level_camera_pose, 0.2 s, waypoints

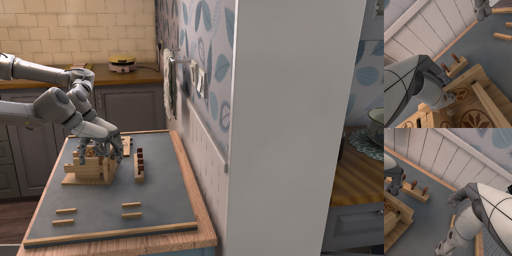R -291 492 972, -1 99 10, 99 0 15, 95, tips 10 -4 133, 26 106 135, 7 106 135, -11 44 71. L -305 559 1137, 2 100 0, -100 2 -1, 7, tips 17 -39 134, 25 -62 135, 7 -61 135, -11 -46 60. Base. Camera 1467, 0 37 93, 100 0 0
R427623493499599510599500515095t500500500i500500500m500500500r500500500 L424640534502600500400502499007t500500500i500500500m500500500r500500500 B500500500

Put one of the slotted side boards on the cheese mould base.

R427623493499599510599499515096i500499500m500499500r500500499 L420640534501600500400501499000t497482494i499510496m499509496r500501501 B501500499
